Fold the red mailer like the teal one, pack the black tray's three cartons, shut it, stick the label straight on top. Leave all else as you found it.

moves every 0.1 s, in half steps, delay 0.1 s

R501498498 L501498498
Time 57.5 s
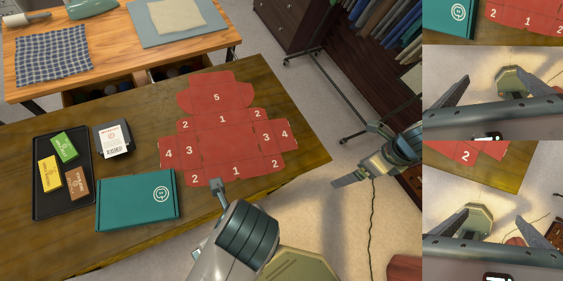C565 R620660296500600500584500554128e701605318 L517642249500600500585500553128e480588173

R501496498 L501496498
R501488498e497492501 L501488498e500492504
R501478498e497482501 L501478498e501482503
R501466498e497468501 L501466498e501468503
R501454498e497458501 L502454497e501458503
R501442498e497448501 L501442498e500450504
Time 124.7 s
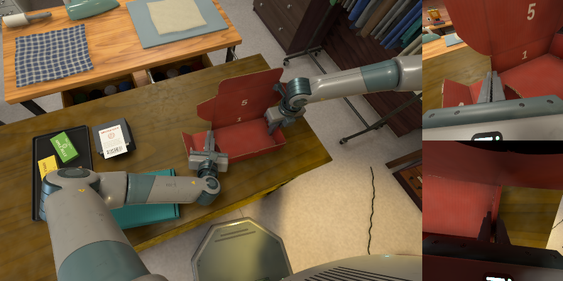C565 R573692348500600500595500530008e647585336 L509684342505540592600500494002e433616268

R504504496
R503500495
R501498494500502500514
R501496494
hold
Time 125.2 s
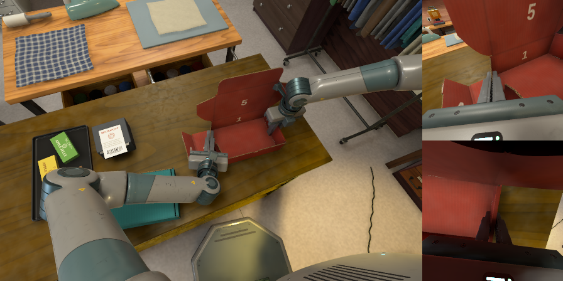C565 R573692348500600500596500529022e647585336 L509685342505540592600500494002e433616267

R500488496
R501482498
hold
hold
hold
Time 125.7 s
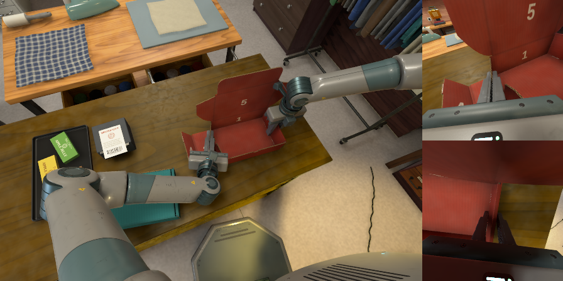C565 R573690348500600500596500529022e648584336 L509685342505540592600500495002e433616267

R502496496
hold
hold
R501464498500500500505
R501436498
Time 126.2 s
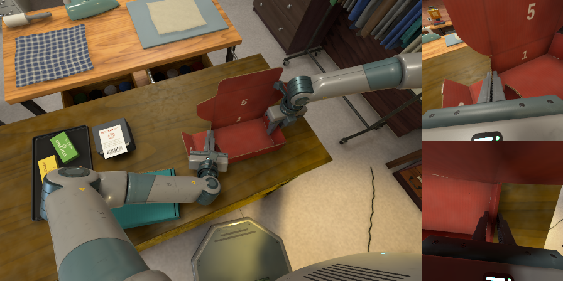C565 R573690347500600500596500529022e648583336 L509685342505540592600500494002e433616267

R500434500
R501458498
hold
hold
hold
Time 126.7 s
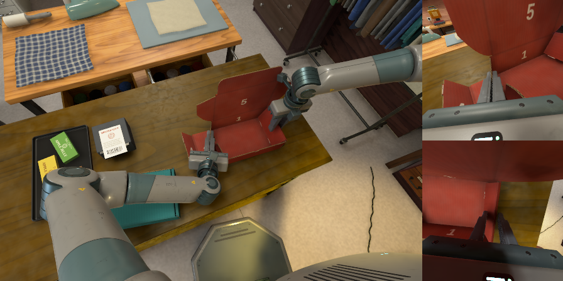C565 R573681347500600500596500529028e650578337 L509685342505540591600500494002e433616267

hold
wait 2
R500516504500496500500
R497534510500492500500
R495544513
R495542515
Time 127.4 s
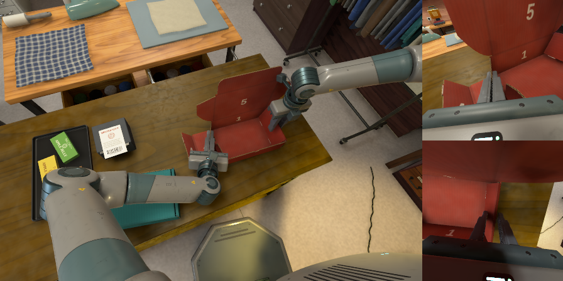C565 R573684349499600500595501531028e649580337 L509685342505540591600500495002e433616267

R496526512501498498500
hold
hold
hold
R501500498500500500496
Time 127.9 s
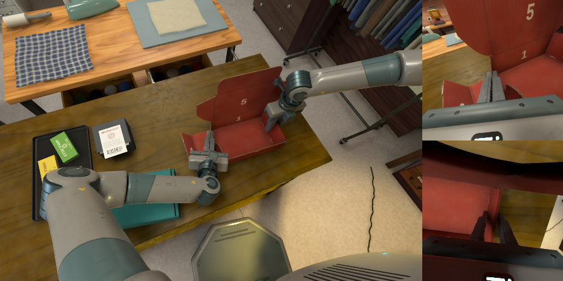C565 R572688350500600500594500533028e647582337 L509685342505540592600500495002e433616267

hold
R501500498500500500496
hold
R501498498500500500496
hold
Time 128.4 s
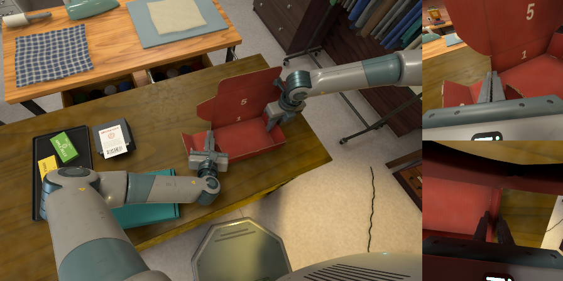C565 R572688350500600500594500533020e647583337 L509685342505540592600500494002e433616267

R501498498500500500496
hold
R501498498500500500497
hold
R501498498500500500497
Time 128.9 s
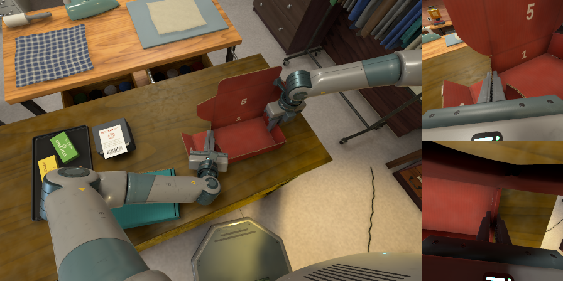C565 R572688350500600500594500533011e647583337 L509685342505540592600500494002e433616267

hold
hold
R499498497500500500497
hold
hold
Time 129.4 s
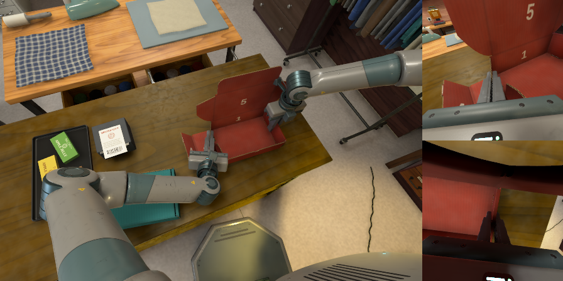C565 R572688351500600500594500533008e647583337 L509685342505540592600500494002e433616267

hold
hold
hold
L503498499500500500514
hold
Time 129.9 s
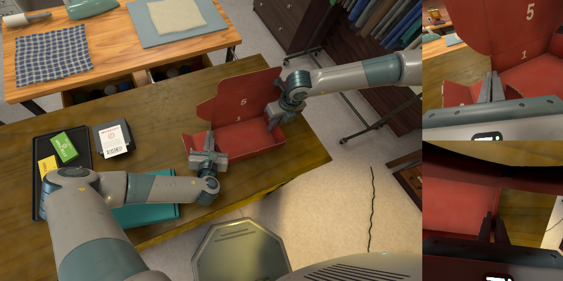C565 R572688351500600500595500533008e647582337 L509685342505540592600500494002e433616267

hold
hold
L508494493502492501500
L533478470502468501500e558570491
Re494496504 L552456446502450501500
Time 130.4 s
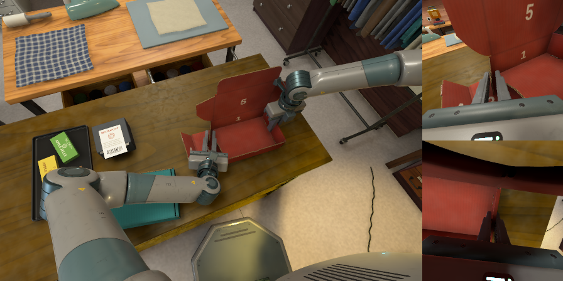C565 R572688351500600500595500533008e647583337 L509684342505540592600500495016e433616267

L547424438500456500500
L536406442496472498500
L548412441491484491500e539520511
L572434438487488482497e558528518
L598452439482490478497e585540523
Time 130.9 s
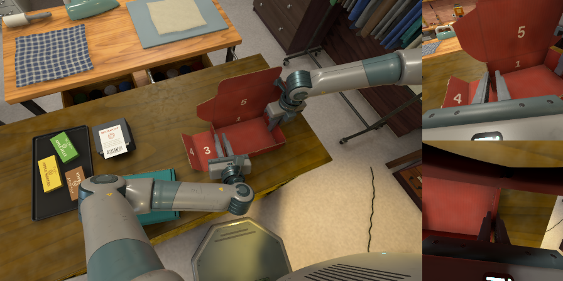C565 R572688350500600499594500533008e646582337 L520670331484543589598498519016e448630268

L614462452481490475500e604546525
R503498499502500501500 L624474475479490474500e615542529
L628484499479490474500e621534532
L630492518478490473500e621526532
L629496529481492475487e619518531
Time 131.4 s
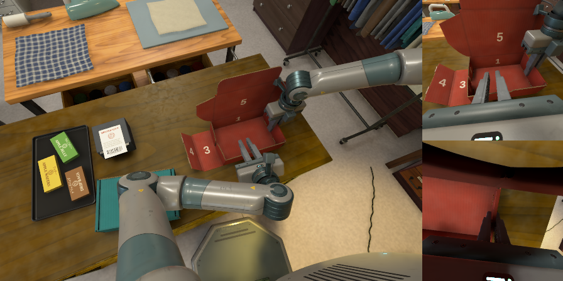C565 R572688351500600500594500533008e646582337 L543664325486557581595484527013e471638273

L630500536486494479500e617510530
L627504541491496487500e615504529
L624512547e614498526
L609518546e599496521
L573526532e564498510
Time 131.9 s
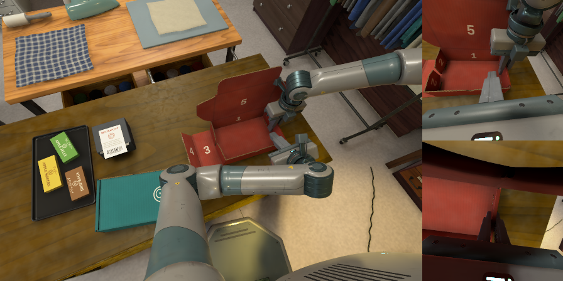C565 R572688351500600500595500533008e646582337 L568665333489565575591476533000e495639279

L537530516
L510530503
L498528499
L497528501
L498528504
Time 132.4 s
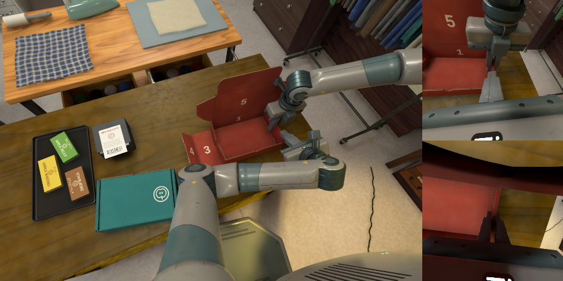C565 R572688351500600500594500533008e646582337 L576671337490565575591476533000e499640278

L498532504
L500536504
L501538503
L502538501
hold
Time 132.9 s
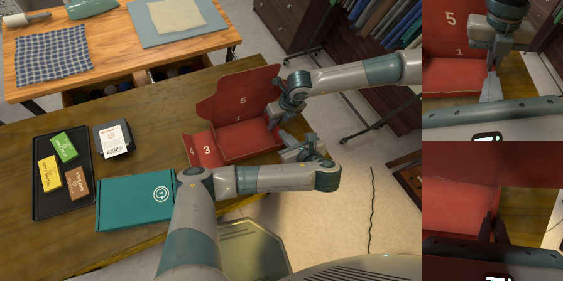C565 R572689351500600500594500533009e647582337 L575672338490562578591474533000e498640277

L504532497
L504520493e496498504
L504506491
hold
hold
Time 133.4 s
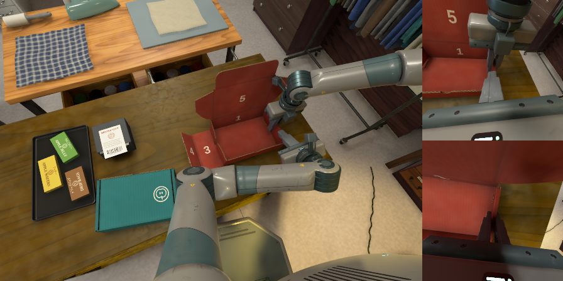C565 R572689351500600500594501533008e647582337 L575672338489562577591475533000e498640278

hold
L505496489
L505488489
L504486491
hold
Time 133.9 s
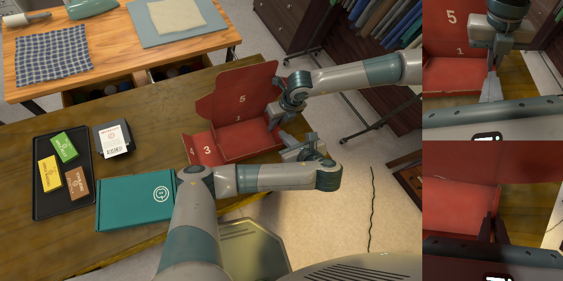C565 R573689350500600500594500533008e647582337 L575671337490564576591476533000e499640278

L499492497
hold
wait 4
R496498498
R495498497
hold
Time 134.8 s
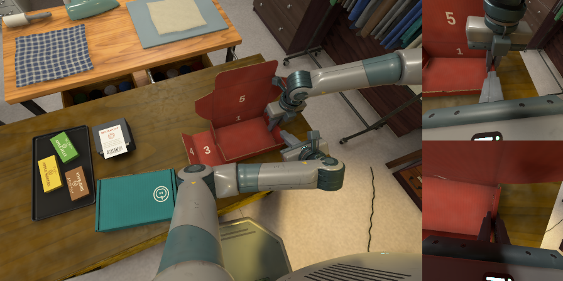C565 R572688351500600500594500533008e646582337 L576670337490565576591476533000e499640278

hold
hold
L500496500495500513526
L503496504492500525500
L506494505487500536500
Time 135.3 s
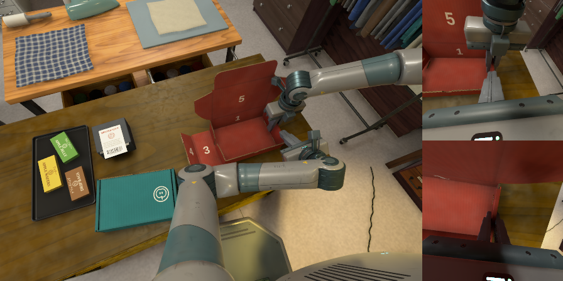C565 R572688350500600500594500533008e646582337 L576670337487565574593481533026e501639280

L505498507486500538500e560468532
L501518512490500529500
L493540519
L488560523
L487562522
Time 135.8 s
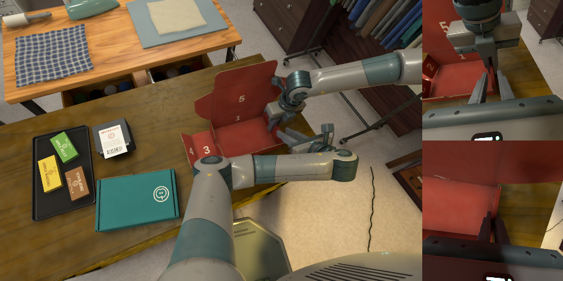C565 R572689351500600500594500533008e646582337 L576675340475566570594500534026e509636283

L490546515
L496524509500502500497
L499508502500502500497
L500500500500500500497
hold
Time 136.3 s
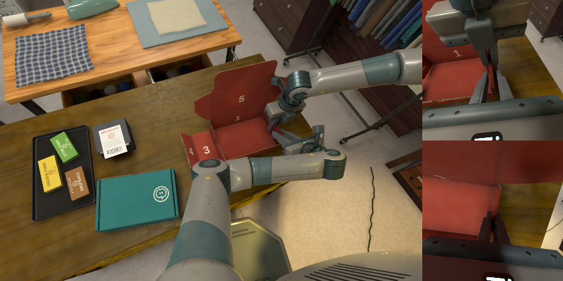C565 R572688351500600500594500533008e646582337 L575681343475566570594501533020e508637281

L499498497501500498497
hold
L497498496500500500497
L497498496500500500500
L499498497500500500497
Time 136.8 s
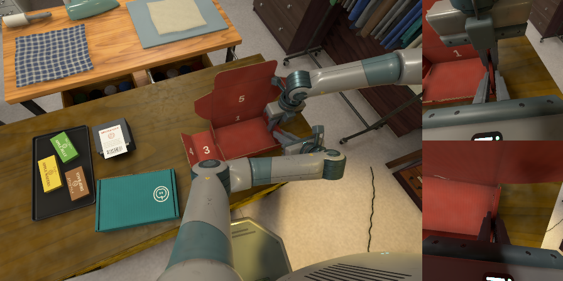C565 R572689351500600500594500533008e646582337 L575681343475566570594500533014e508637281

hold
L499498497500500500497
Le498494508
hold
hold
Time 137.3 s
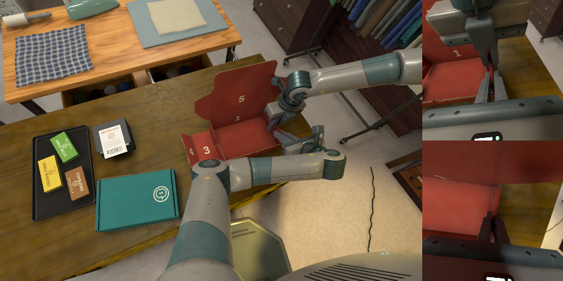C565 R572689351500600500594500533008e646582337 L575681343475567570594500533009e508637281

L498496499500500500497
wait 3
R499498497
hold
hold
R499498497500500500515
L498496499
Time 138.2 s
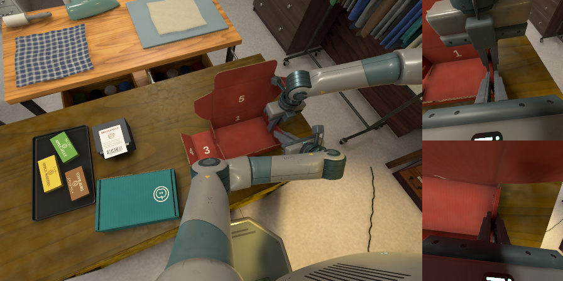C565 R572688351500600500594500533011e646582337 L575681343475567570594500533009e508637282

hold
hold
R498480499
R498446499
R497412501
